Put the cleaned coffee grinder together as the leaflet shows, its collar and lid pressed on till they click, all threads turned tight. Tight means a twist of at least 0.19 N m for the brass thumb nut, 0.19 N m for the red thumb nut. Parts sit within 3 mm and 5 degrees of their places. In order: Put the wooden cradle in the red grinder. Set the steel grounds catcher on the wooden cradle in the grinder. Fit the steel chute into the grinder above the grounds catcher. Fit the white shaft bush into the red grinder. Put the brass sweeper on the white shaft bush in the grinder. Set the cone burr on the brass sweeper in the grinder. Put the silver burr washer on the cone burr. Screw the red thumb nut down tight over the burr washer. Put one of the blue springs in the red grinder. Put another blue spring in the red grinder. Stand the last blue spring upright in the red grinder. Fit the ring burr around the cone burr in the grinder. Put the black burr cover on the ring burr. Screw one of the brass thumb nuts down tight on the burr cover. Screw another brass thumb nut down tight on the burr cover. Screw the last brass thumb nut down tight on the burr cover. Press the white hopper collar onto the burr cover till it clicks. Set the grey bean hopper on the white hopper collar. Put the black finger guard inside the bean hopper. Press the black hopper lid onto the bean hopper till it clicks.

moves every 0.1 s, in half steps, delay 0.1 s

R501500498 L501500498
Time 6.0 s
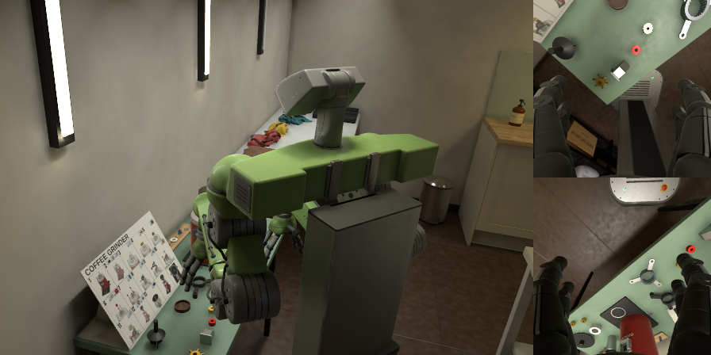C523 R525707580500600500417500444126t518426647i518574647m482574647r482426647e574672528 L467711544500600500584500555126t518574647i518426647m482426647r482574647e491674476

B500498501
B502494504
B503487509
B505480515
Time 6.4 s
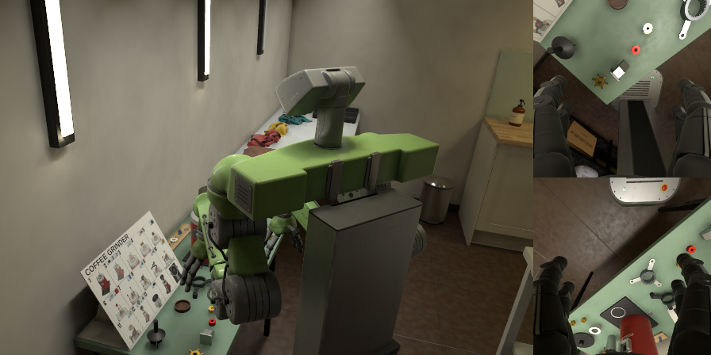C523 R525707581500600500417500444126t518426647i518574647m482574647r482426647e575672529 L467711544500600500583500555126t518574647i518426647m482426647r482574647e492674476

R505500504 L505498504 B507473519
B509467523
B511460527
B512455532
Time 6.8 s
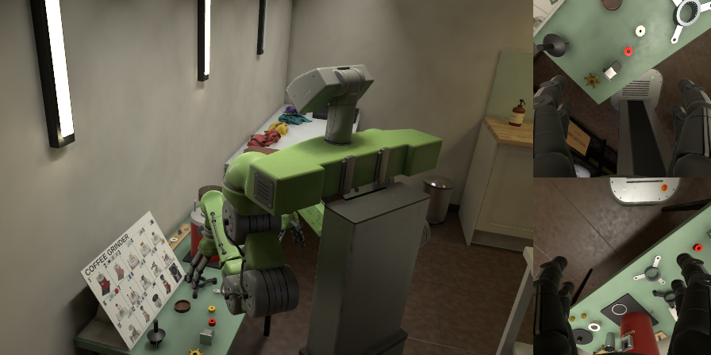C523 R527707589500600500421500439126t518426647i518574647m482574647r482426647e580672539 L472711549500600500580500560126t518574647i518426647m482426647r482574647e499674482

B514450535
B515446538
B516442541
B517439544
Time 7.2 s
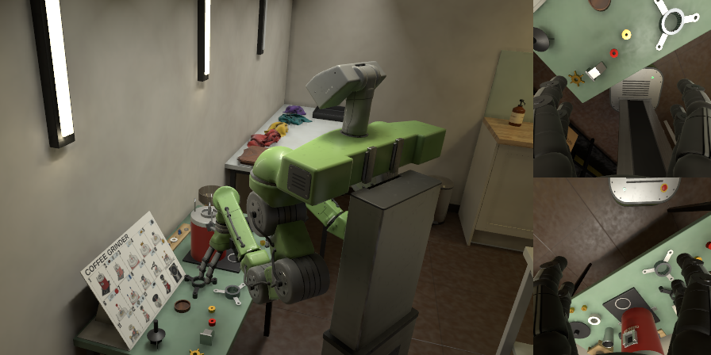C523 R531707603500600500427500431126t518426647i518574647m482574647r482426647e588672558 L480711558500600500573500568126t518574647i518426647m482426647r482574647e513674493

B519436546
B520433547
B520431548
B520430549
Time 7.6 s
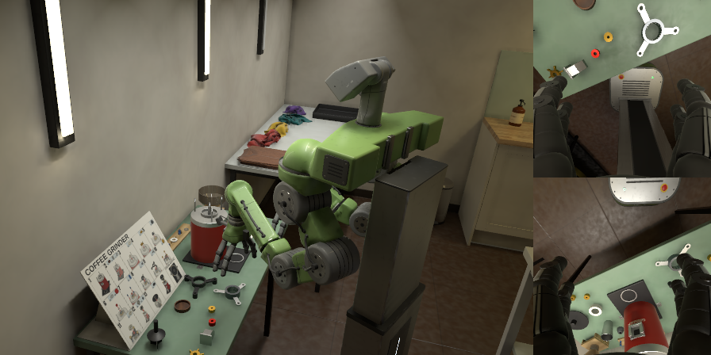C523 R533707622500600500437500422126t518426647i518574647m482574647r482426647e595672585 L488711571500600500563500577126t518574647i518426647m482426647r482574647e530674511

B520430550
B520431550
B520432549
B519433547
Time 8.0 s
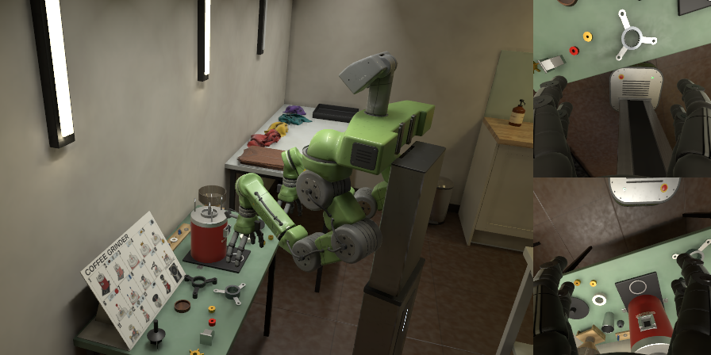C523 R532707643500600500449500414126t518426647i518574647m482574647r482426647e599672615 L496710586500600500552501586126t518574647i518426647m482426647r482574647e545674532

B518435545
B518438544
B517442541
B515446538
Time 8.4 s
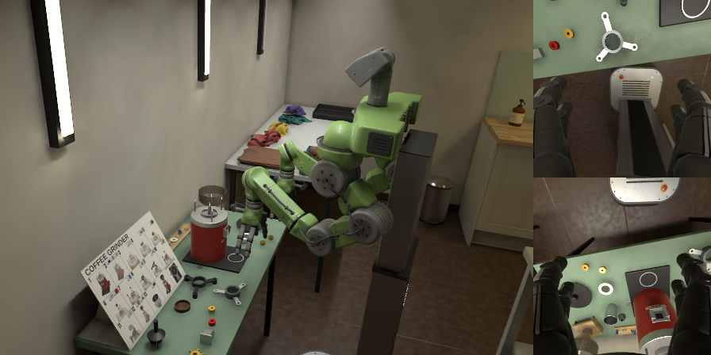C523 R529707662500600500461500408126t518426647i518574647m482574647r482426647e599672643 L500710600500600499540501592126t518574647i518426647m482426647r482574647e557674554

B513451534
B512456531
B510462527
B509468523
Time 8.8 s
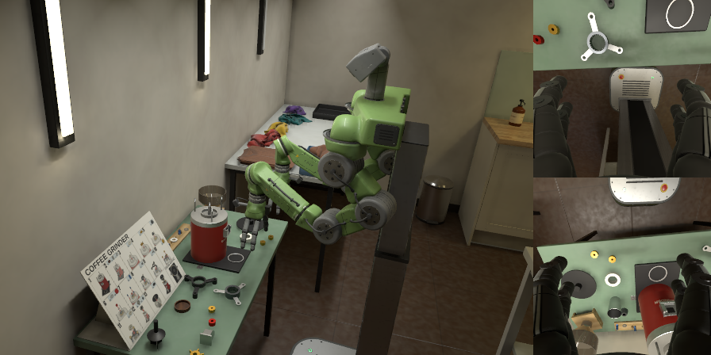C523 R525707676500600500470500405126t518426647i518574647m482574647r482426647e596672664 L502711612500600499531501595126t518574647i518426647m482426647r482574647e564674571

B507474519
B505480514
B503487509
hold
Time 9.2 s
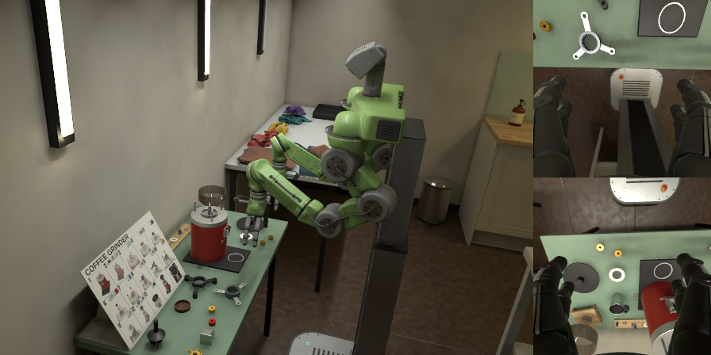C523 R522707683500600500475500403126t518426647i518574647m482574647r482426647e594672676 L503711617500600499526501597126t518574647i518426647m482426647r482574647e566674581

hold
hold
hold
hold
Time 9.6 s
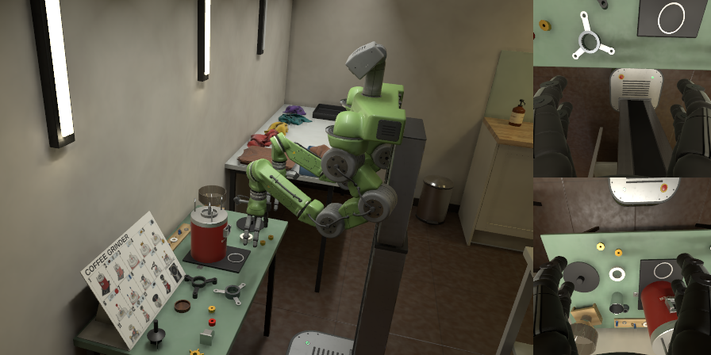C523 R522707682500600500475500403126t518426647i518574647m482574647r482426647e594672677 L503711617500600500526500597126t518574647i518426647m482426647r482574647e567674582

hold
R478498521500488502500 L475510489500482498500
R454494539501474504500 L447522473500460498500
R429490559500460508500 L418532453501440496500
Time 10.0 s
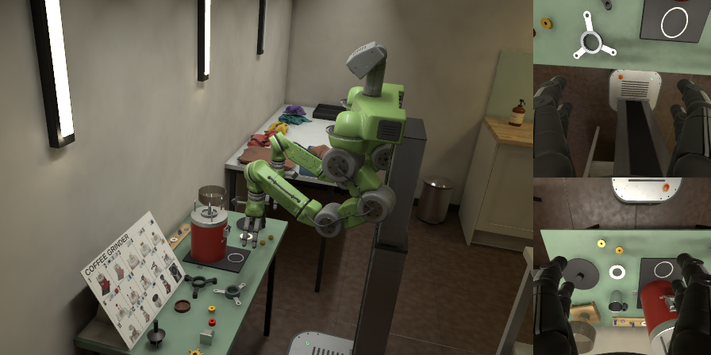C523 R519707685500600500481500402126t518426647i518574647m482574647r482426647e592672677 L500712616501600499517500598126t518574647i518426647m482426647r482574647e565674583

R419486576500450510500 L406532439501426496500e437510512
R418480590501446512500e423496530 L410520422500418498500e443494503
R424474597501444512500 L424502411498414502500e455492492
R430472600499440513500 L440484401497412507500
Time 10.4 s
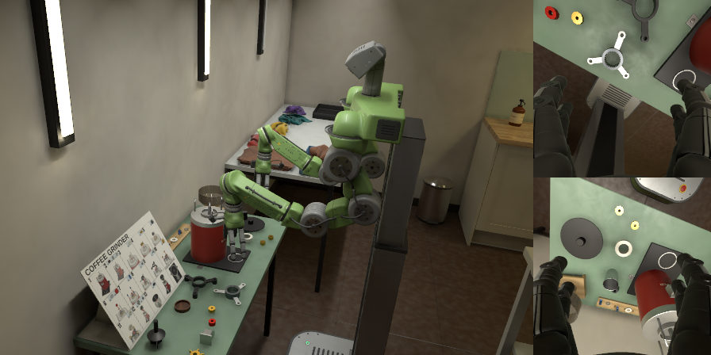C523 R502704701494600498516499401126t518426647i518574647m482574647r482426647e578670681 L482718602504600501465501594126t518574647i518426647m482426647r482574647e553676586

R435466601498438511500 L454470396495412507500
R435462603498436509500 L463462392493410506500
R436460605500436508500 L463454393495412503500
R435458603501434506500 L463448392498412500500
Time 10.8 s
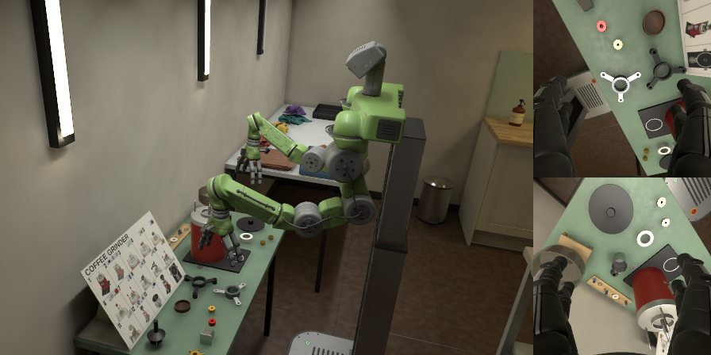C523 R488697722491599491557498418126t518426647i518574647m482574647r482426647e561662693 L472712581500600500416500554126t518574647i518426647m482426647r482574647e546674582

R437456601501432504500 L465444391502414500500
R438456598501434504500 L469444392508420500500
R441456593501438504500e420434574 L472444396515426501500
R452462577503448503500e430448563 L477450409517442502500
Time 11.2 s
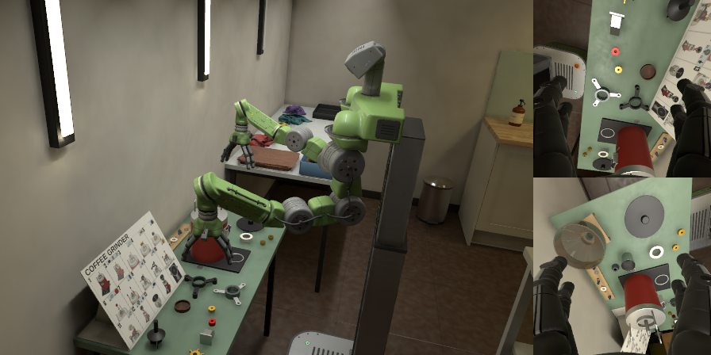C523 R475689743495599486588498453126t518426647i518574647m482574647r482426647e544646708 L464701559500600505400500497126t518574647i518426647m482426647r482574647e536667574

R462470558503460503500 L484460430515458503500
R479482535503476503500 L495478460509476502500
R495490513 L501490485
hold
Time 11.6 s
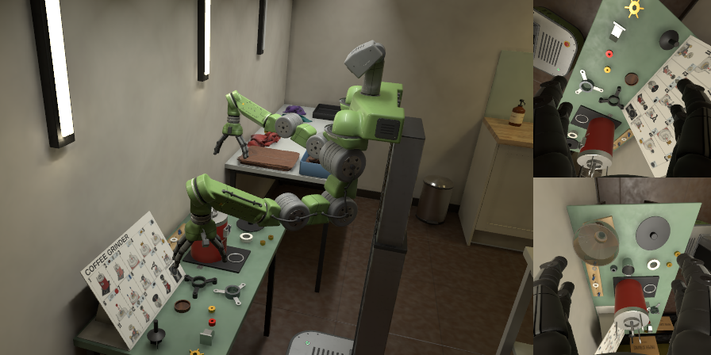C523 R468684753498599486597498477126t518426647i518574647m482574647r482426647e533635719 L461694547497599514404501471126t518574647i518426647m482426647r482574647e530659566

hold
hold
L502500500
hold
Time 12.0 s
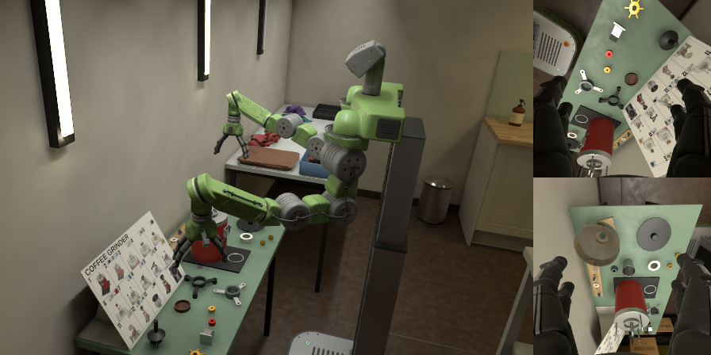C523 R468684753497599486597500476126t518426647i518574647m482574647r482426647e533635719 L461694547496599513404500471126t518574647i518426647m482426647r482574647e530659566

R503498497 L504500499
hold
hold
hold
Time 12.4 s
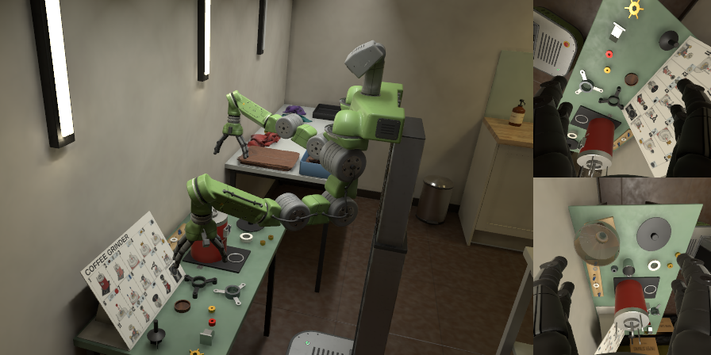C523 R468684753497599486597500476126t518426647i518574647m482574647r482426647e533635719 L461694547496599513404500471126t518574647i518426647m482426647r482574647e530659566

Rt500502500i500498500m500498500r500502500 L498516509500492500500t500498500i500502500m500502500r500498500
Rt500508500i500492500m500492500r500508500 L491534516500486500500t500492500i500508500m500508500r500492500
Rt500512500i500488500m500488500r500512500 L488544521498482500500t500488500i500512500m500512500r500488500
Rt500511500i500489500m500489500r500511500 L486544522498482500500t500489500i500511500m500511500r500489500
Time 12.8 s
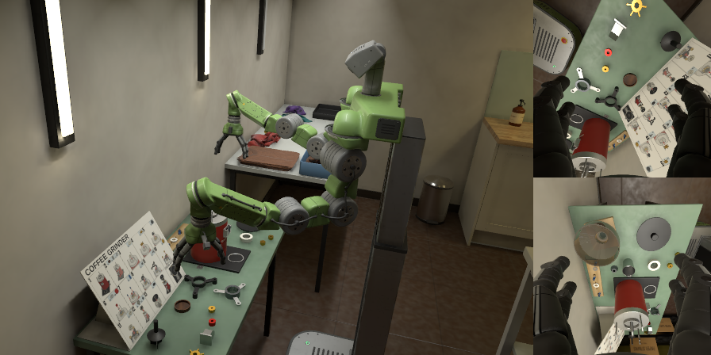C523 R468684753497599486597500476121t518431647i518568647m482568647r482432647e533635719 L459699549496599513406500465121t518569647i518431647m482431647r482569647e530663566

Rt500508500i500489500m500489500r500511500 L488544521500482500500t500492500i500511500m500511500r500489500
Rt500506500i500489500m500489500r500511500 L488544521500482500500t500494500i500511500m500511500r500489500
Rt500505500i500489500m500489500r500511500 L488544521498482500500t500495500i500511500m500511500r500489500
Rt500505500i500489500m500489500r500511500 L488544521498482500500t500495500i500511500m500511500r500489500
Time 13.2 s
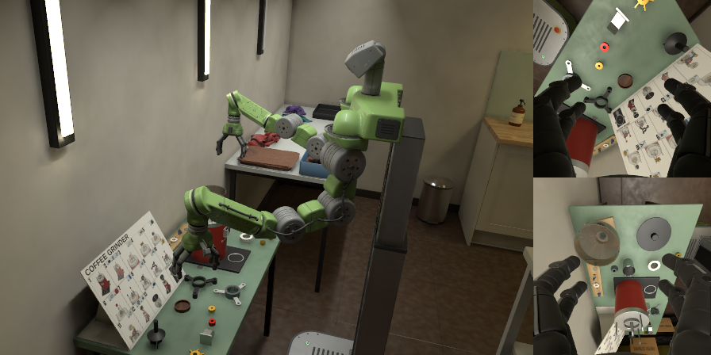C523 R468684753497599486597500476095t518443647i518554647m482554647r482446647e533635719 L456709554495599511412501453096t518557647i518446647m482446647r482554647e529673568

Rt500507500i500489500m500489500r500511500 L489542523498482500500t500493500i500511500m500511500r500489500
Rt500508500i500489500m500489500r500511500 L488542521500482500500t500492500i500511500m500511500r500489500
Rt500509500i500496500m500496500r500504500 L488542521500482500500t500491500i500505500m500505500r500495500
Rt500509500i500495500m500495500r500505500 L488544521500482500500t500491500i500505500m500505500r500495500
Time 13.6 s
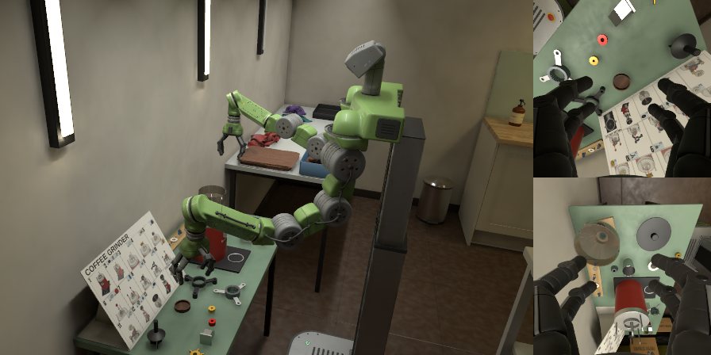C523 R468684753497599486597500476074t518451647i518542647m482541647r482459647e533635719 L453718558494599509419501442075t518549647i518458647m482458647r482542647e528680570

Rt500509500 L488544521498482500500t500491500
Rt500501500i500493499m500493499r500507499 L488544521498482500500t500500499i500507499m500507499r500493499
Rt500515498i500473494m500473494r500527494 L488542521498482500500t500485497i500527494m500527494r500473494
Rt500503499i500496499m500496499r500504499 L488542521500482500500t500499500i500502500m500502500r500498500
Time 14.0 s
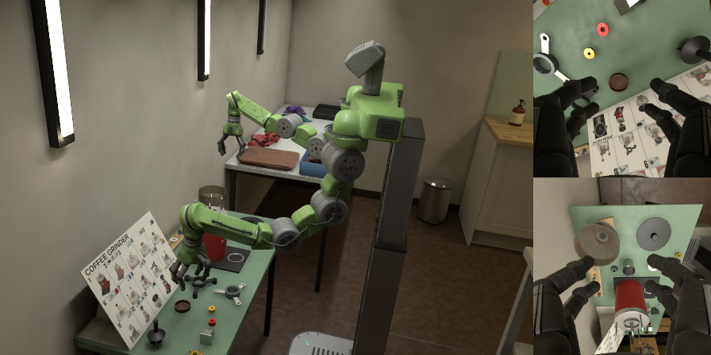C523 R468684753497599486597500476061t518459647i518536647m482536647r482464647e533635719 L450728563493600507427500431062t518542646i518464646m482464646r482536646e528685573

Rt500501500i500506501m500506501r500494501 L488542521500482500500t500498501i500494501m500494501r500506501
L488544521498482500500t500504501
L488544521498482500500
L488544521500482500500
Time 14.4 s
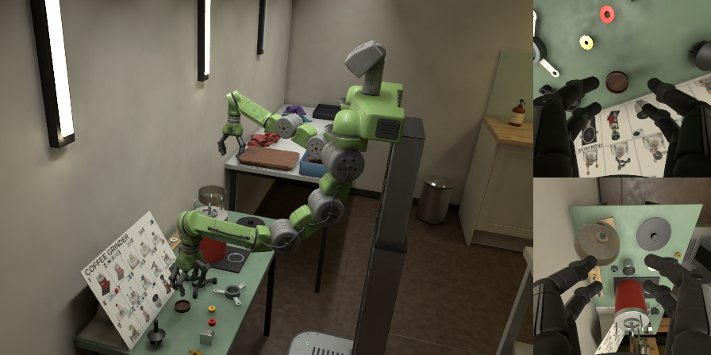C523 R468684753497599486597500476057t518462647i518536647m482536647r482464647e533635719 L447737567493600505437500422058t518538647i518464647m482464647r482536647e527688575

L488542521500482500500
Rm500501500r500499500 L488542521500482500500
L488542521498482500500
L488544521498482500500
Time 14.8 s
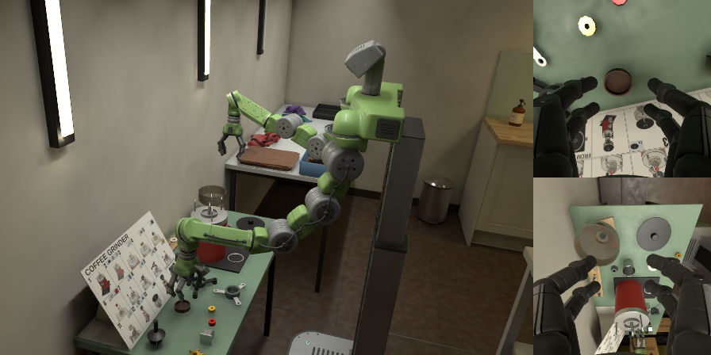C523 R468684753497599486597500476059t518462647i518537647m482537647r482463647e533635719 L444746572494600504448500415059t518538646i518463647m482463647r482537647e526689577

L488542519500482500500
L489538517500484500500
L494522512
L501508504
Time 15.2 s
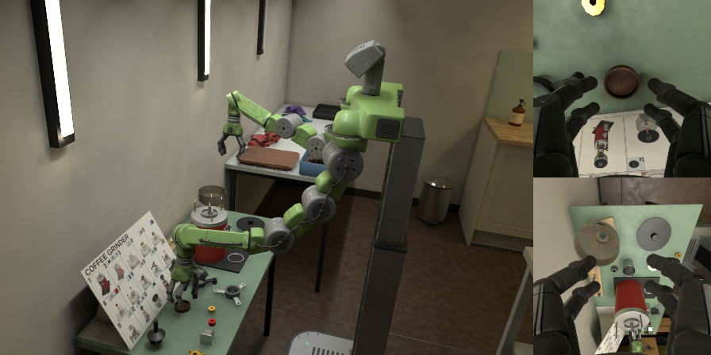C523 R468684753497599486597500476059t518462647i518537647m482538647r482462647e533635719 L442755576494600503458500409059t518538646i518463647m482463647r482537647e523689578

L502498500500500502500
hold
hold
hold
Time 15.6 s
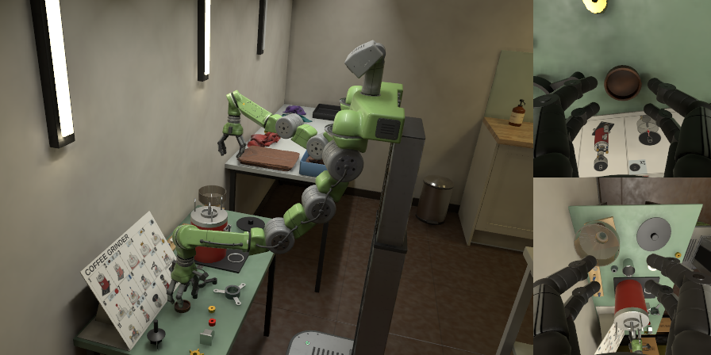C523 R468684753497599486597500476059t518462647i518537647m482538647r482462647e533635719 L442755576493600503458500409059t518538646i518463647m482463647r482537647e523689579

hold
L502496498
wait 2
L502498500
hold
L500508500
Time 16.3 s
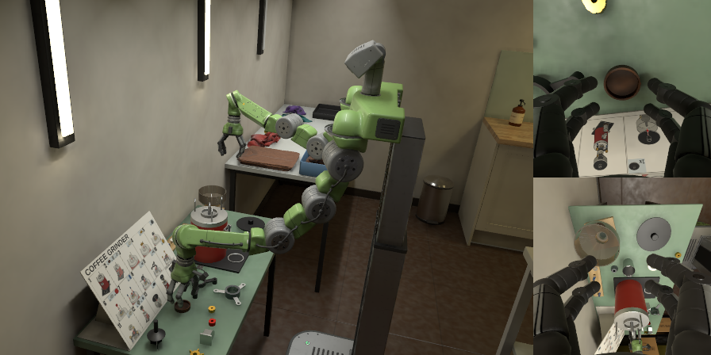C523 R468684753497599486597500476059t518462647i518537647m482538647r482462647e533635719 L442755576493600503458500409059t518538646i518463647m482463647r482537647e523689578

L498528500
L500540502t500499500i500501500m500501500r500499500
L502542502t500496499i500506499m500506499r500494499
L502530500t500498500i500502500m500502500r500498500
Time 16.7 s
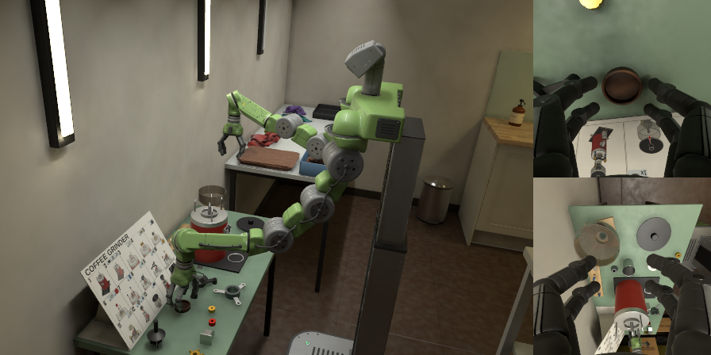C523 R468684753497599486597500476059t518462647i518537647m482538647r482462647e533635719 L441760576494600503458500409059t518538646i518463647m482463647r482537647e522689579

Lt500498500i500503500m500503500r500497500
Lt500493500i500509499m500509499r500491499
Lt500499500i500502500m500502500r500498500
Lt500495499i500507499m500507499r500493499
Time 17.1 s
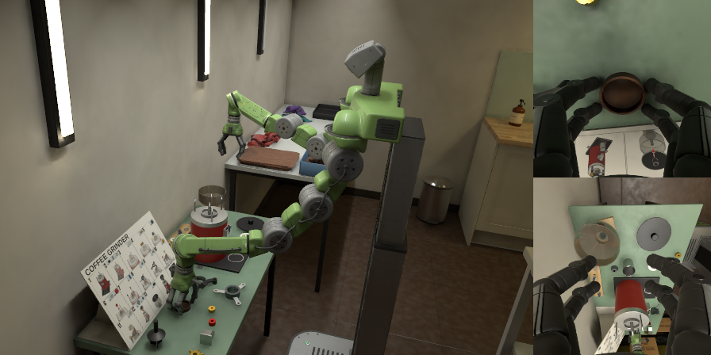C523 R468684753497599486597500476059t518462647i518537647m482538647r482462647e533635719 L441764576494600503458500409050t518534646i518467646m482467646r482533646e522689579

Lt500492499i500512498m500512498r500488498
Lt500488498i500517496m500517496r500483496
Lm500515496
hold
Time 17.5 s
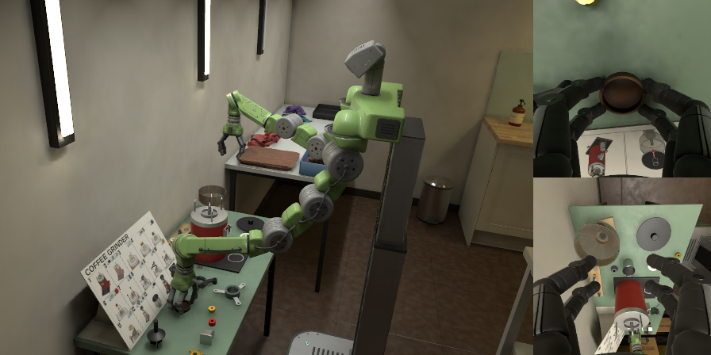C523 R468684753497599486597500476059t518462647i518537647m482538647r482462647e533635719 L441764576493600503458500409043t519530646i518471646m482472646r482529646e522689579

hold
L504478501
L508456508
L525448529500498502500
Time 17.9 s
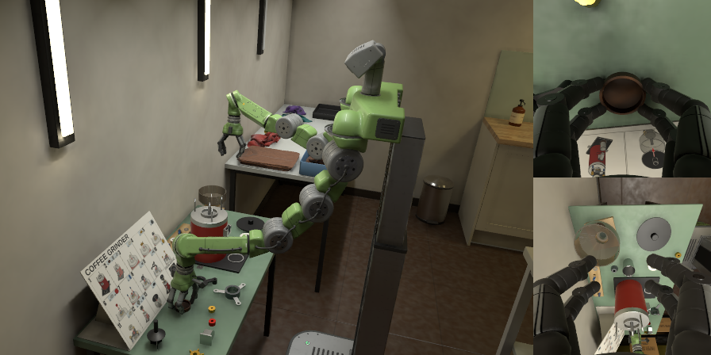C523 R468684753497599486597500476059t518462647i518537647m482538647r482462647e533635719 L441763576493600503458500409043t519530646i518471646m482472646r482529646e522689579

L545454555
L563464578502496500500
L571472595502496500500
L575484602500496500500
